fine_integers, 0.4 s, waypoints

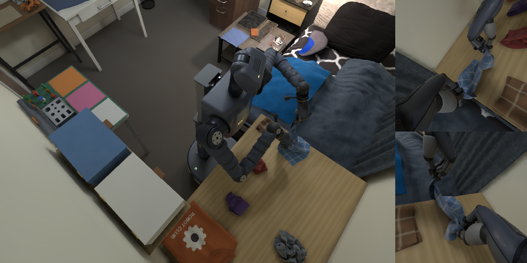R 371 134 103, 2 1 -100, 85 52 2, 0, tips 14 46 123, 22 51 126, 5 51 125, -13 47 122, -28 49 110. L 366 318 120, 0 1 -100, -83 56 1, 0, tips 16 -57 119, 21 -62 128, 5 -44 120, -12 -48 122, -27 -49 109. Base. Camera 301 -566 1310, -29 33 -90, 79 62 -3
37123,13440,10263,15353,27264,272,0,1356,4576,12312,2192,5134,12599,469,5053,12535,-1281,4722,12157,-2799,4933,10952,36606,31803,12014,-14749,27688,177,0,1648,-5658,11884,2080,-6193,12770,495,-4380,12031,-1243,-4765,12186,-2737,-4944,10899,0,0,0

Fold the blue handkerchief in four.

35616,13379,9107,15228,27457,-43,0,1929,7500,10723,1809,2961,11521,490,3994,12007,-1280,4749,12155,-2784,4993,10951,35104,31793,10725,-14507,28030,562,0,1876,-7294,10892,1960,-3453,11670,455,-4477,12123,-1243,-4758,12187,-2731,-4940,10899,2,2,-2
